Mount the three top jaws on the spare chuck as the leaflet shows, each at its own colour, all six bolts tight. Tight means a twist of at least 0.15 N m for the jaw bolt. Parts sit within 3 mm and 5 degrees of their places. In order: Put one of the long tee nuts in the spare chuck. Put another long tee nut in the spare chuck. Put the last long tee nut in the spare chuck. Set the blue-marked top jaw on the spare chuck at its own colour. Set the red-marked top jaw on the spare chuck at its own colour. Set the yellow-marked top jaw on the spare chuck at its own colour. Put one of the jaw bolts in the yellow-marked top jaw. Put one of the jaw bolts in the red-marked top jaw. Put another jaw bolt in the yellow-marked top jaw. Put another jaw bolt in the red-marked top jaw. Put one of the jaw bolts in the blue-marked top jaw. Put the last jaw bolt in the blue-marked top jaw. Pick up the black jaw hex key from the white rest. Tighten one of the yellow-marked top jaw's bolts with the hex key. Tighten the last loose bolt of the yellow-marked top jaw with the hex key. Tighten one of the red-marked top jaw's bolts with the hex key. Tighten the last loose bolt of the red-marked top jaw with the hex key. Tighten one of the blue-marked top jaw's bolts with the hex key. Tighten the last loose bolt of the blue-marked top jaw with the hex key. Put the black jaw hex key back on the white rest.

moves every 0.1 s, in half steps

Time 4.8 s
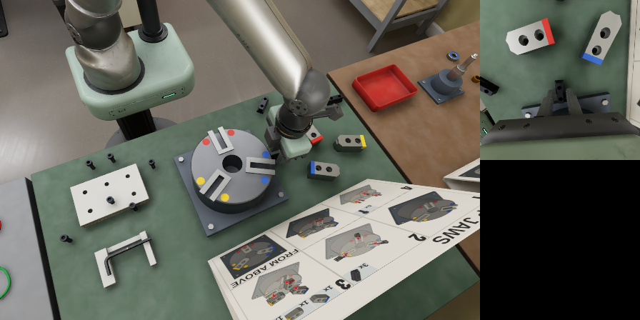C563 R536650326500600500533500405019e469543363

hold
hold
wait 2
R500480500499500498500
R500458500496502495500
R499434496490508483500
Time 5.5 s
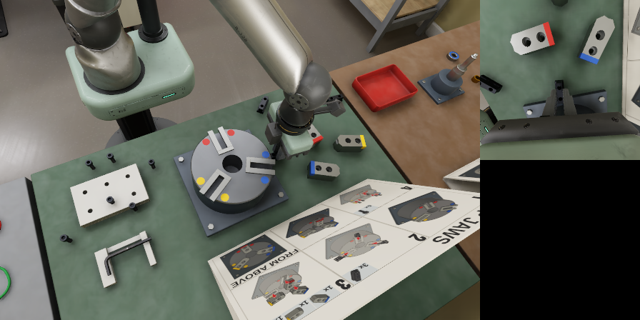C563 R536646326502600499532498405011e467541364

R502416489481514472500
R504398482476518461500
R506388475473520458500
R506386468482520469500
R510394463494518482500
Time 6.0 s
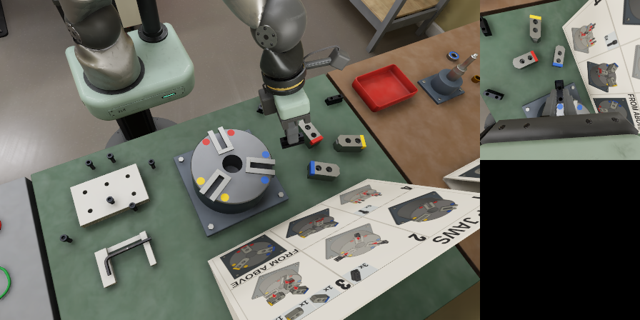C563 R537618321531592477511472404011e448530379

R512424459504514495500
R509460461509512506500
R509508466515510514500
R507546472520510517500
R504576482526514518500
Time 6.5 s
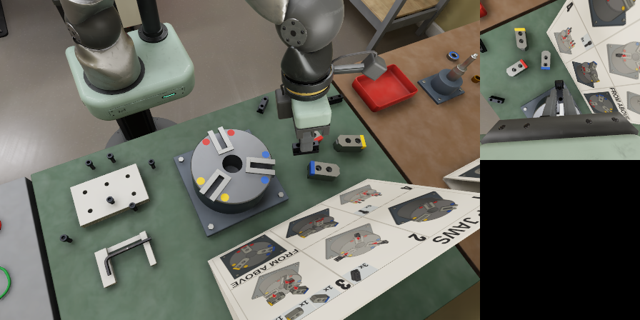C563 R540612311523596484501483401011e454534372

R501588492527514520500
R498578497522510516500
R494556499514508509500e532522479
R488534501e514508495
R485522504
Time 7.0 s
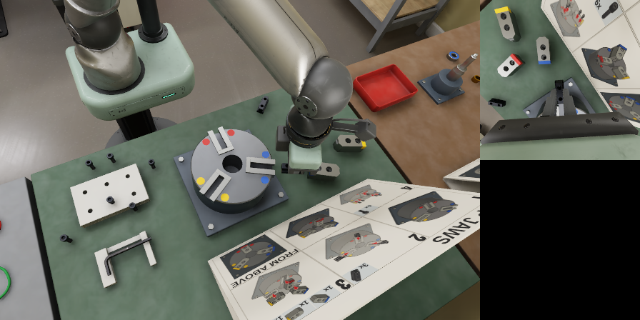C563 R539630310511599499493500400011e465541362

R487510500
hold
R500500500501500502500
hold
hold
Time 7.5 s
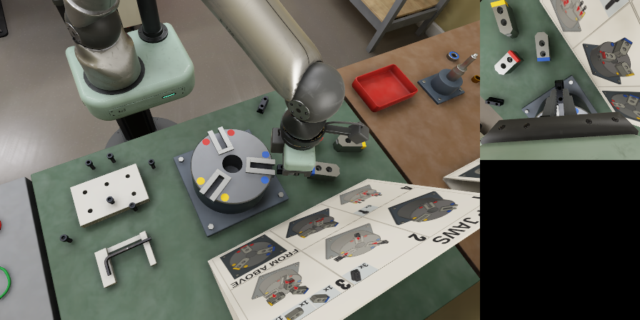C563 R537631310510599499493500400011e464541362

hold
R496500501497500500500
R493502500497502500500
R493500500
R493498500
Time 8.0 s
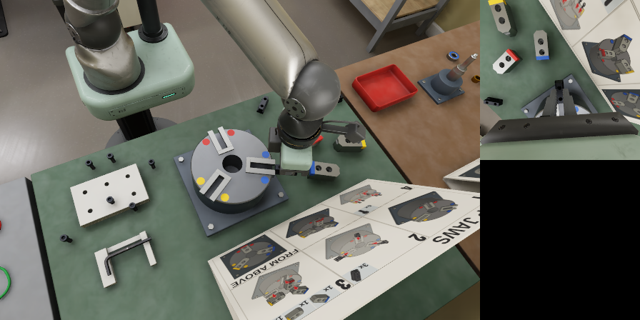C563 R536632310510599498492499400011e464540363

R496498501500500503500
R497498500499500506500
R497500500500500510500
R494502499501500514500
R494502502501500512500
